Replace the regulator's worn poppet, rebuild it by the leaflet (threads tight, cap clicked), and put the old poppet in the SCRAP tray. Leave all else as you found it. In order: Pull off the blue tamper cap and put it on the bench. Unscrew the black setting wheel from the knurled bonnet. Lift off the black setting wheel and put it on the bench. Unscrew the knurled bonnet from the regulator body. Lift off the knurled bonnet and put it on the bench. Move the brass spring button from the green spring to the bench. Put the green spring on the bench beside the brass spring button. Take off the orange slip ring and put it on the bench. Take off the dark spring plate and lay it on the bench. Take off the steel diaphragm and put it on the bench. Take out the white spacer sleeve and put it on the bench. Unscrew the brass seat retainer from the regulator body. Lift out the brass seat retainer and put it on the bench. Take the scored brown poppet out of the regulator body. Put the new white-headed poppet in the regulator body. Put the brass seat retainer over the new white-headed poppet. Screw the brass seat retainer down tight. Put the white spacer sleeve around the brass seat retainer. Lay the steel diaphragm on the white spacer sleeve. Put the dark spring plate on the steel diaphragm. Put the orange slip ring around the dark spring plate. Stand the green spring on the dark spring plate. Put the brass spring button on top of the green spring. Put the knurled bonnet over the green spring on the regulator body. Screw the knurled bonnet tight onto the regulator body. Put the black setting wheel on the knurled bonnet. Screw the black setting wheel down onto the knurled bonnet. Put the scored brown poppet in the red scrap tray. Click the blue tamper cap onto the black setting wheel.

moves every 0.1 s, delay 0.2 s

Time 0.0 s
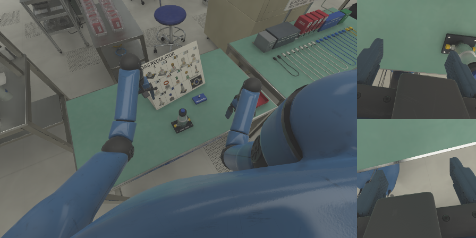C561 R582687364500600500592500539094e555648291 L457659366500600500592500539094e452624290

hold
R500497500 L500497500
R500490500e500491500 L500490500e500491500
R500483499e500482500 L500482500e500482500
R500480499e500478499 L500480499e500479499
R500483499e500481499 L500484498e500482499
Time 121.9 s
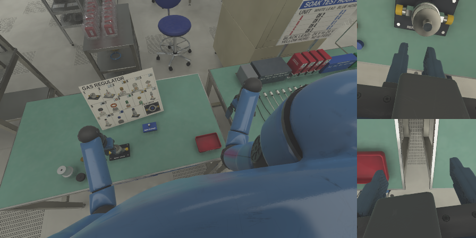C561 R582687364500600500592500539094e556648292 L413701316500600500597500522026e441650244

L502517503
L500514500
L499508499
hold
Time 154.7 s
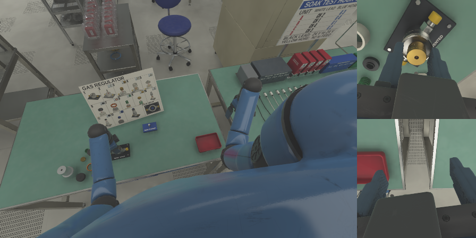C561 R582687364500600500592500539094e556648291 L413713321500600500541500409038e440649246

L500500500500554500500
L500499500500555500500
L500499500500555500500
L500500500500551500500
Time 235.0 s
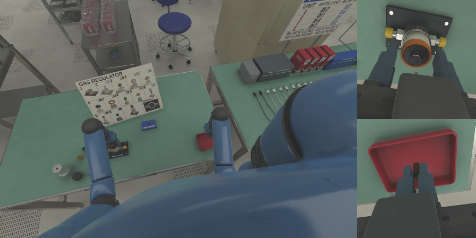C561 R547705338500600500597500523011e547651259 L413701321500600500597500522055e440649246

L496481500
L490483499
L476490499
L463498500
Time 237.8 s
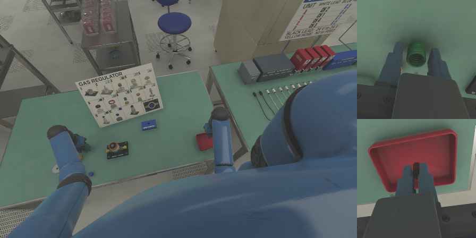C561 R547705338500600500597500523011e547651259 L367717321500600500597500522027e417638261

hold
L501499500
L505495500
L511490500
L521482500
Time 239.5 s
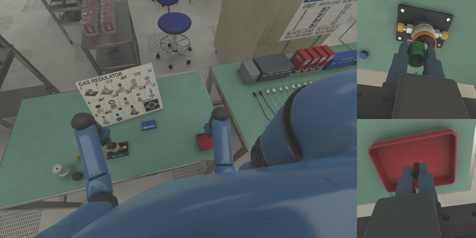C561 R547705338500600500597500523011e547651259 L411690321500600500597500522026e439648248

L502500500
hold
hold
L500505500
L500510499
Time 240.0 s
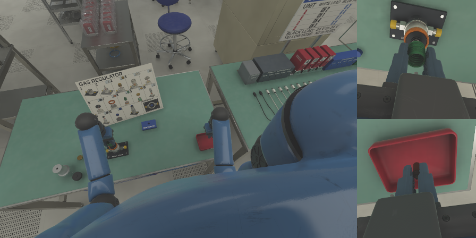C561 R547705338500600500597500523011e547651258 L413690321500600500597500522026e439649247

L500511499
L500510500
L500507500
L500504500
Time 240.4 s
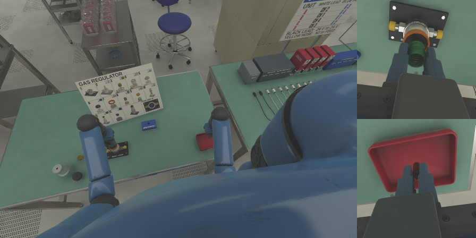C561 R547705338500600500597500523011e547651259 L413694321500600500597500522026e440649247

L500502500
hold
hold
L500500500500500500512
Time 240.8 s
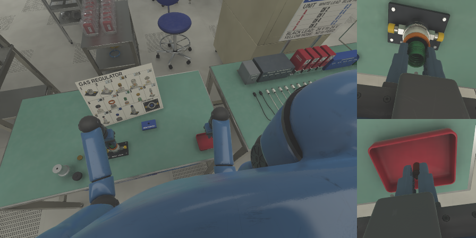C561 R547705338500600500597500523011e547651259 L413696321500600500597500522026e440649246

hold
hold
hold
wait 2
L500498500
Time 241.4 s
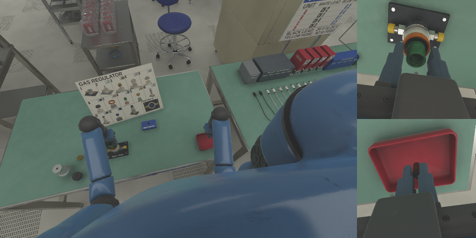C561 R547705338500600500597500523011e547651259 L413696321500600500597500522038e440649246

L500493500
L500489500
L500487500
L497487499500500500503
L491488498
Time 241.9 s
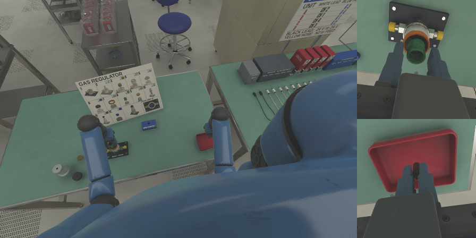C561 R547705338500600500597500523011e547651259 L413693321500600500597500522038e440649247

L482491496
L471497493
L462504491
L458511491
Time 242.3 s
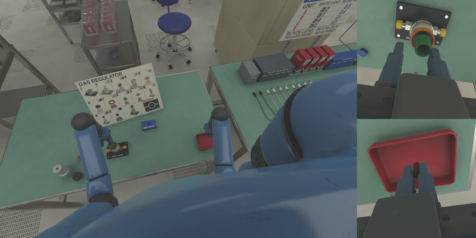C561 R547705338500600500597501523011e546651259 L407688319500600500597500522041e437648248

L457518491
L457525491
L457529490
L457531490
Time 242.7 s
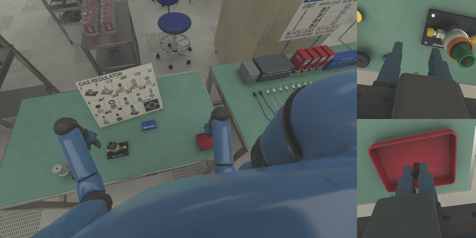C561 R547705338500600500597500523011e547651259 L389694315500600500597500522041e431647249

L458530491
L461528491
L468523493
L478514495
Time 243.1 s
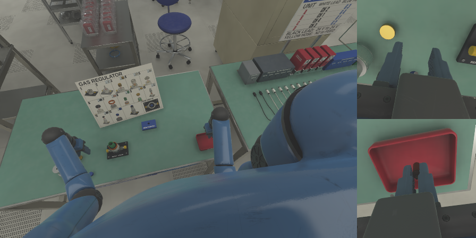C561 R547705338500600500597501523011e547651259 L370708311501600500597499522041e422644252

L488507498
hold
hold
hold
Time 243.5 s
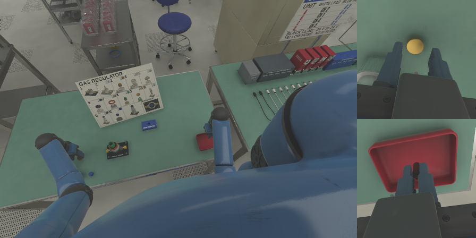C561 R548705338500600500597500523011e547651258 L362714309500600500597500522041e418642254

hold
L499506500
L499512500
L500512500
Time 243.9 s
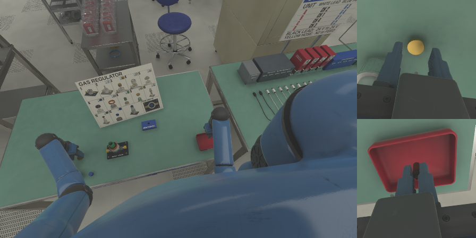C561 R547705338500600500597500523011e547651259 L362714309500600500597500522041e418642254

L501509500
L500505500
hold
hold
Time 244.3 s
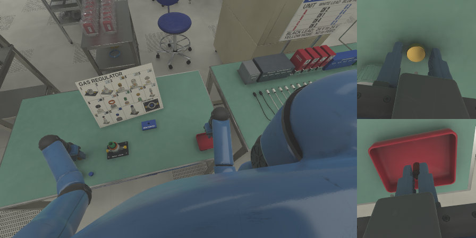C561 R547705338500600500597500523011e547651258 L362719309500600500597500522041e417641255

L500499500500500500460
hold
hold
hold
hold
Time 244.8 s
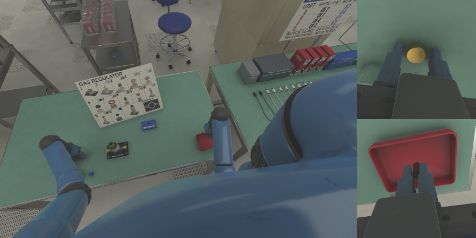C561 R547705338500600500597500523011e547651258 L362719309500600500597500522027e417641255

hold
L501499500
L505496500
L510491502
L519482504
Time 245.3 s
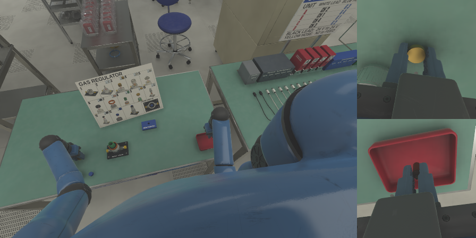C561 R547705338500600500597500523011e547651258 L363718309500600500597500522026e418641254

L527474506
L533470507
L537468508
L538467508
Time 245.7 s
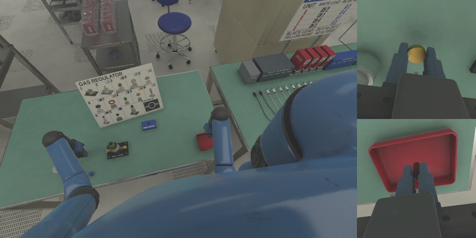C561 R547705338500600500597500523011e547651259 L373708312499600500597501522026e425645251

L538467508
L538468508
L538471508
L539477508
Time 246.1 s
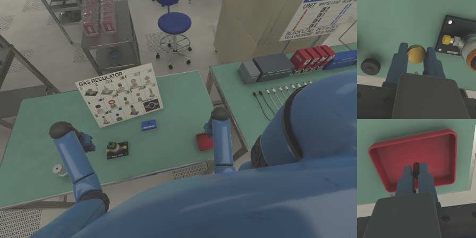C561 R547705338500600500597500523011e547651259 L390693316499600500597501522026e432647249

L538483509
L535491508
L530497506
L521500505
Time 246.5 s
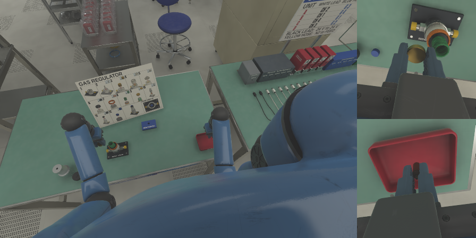C561 R547705338500600500597500523011e547651259 L406686319499600500597501522026e437648249

L512500503
L505499501
L502499500
hold
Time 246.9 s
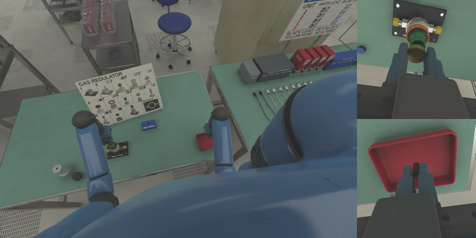C561 R547705338500600500597500523011e547651259 L413686321500600500597500522026e439648248

L500500500
L500501500
L500507501
L500512501
L500511500
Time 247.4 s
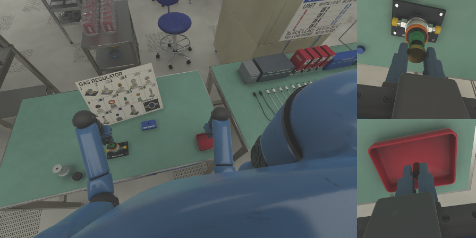C561 R547705338500600500597500523011e547651258 L413686321500600500597500522026e439648248

L500508499501500500500
hold
hold
L500501500
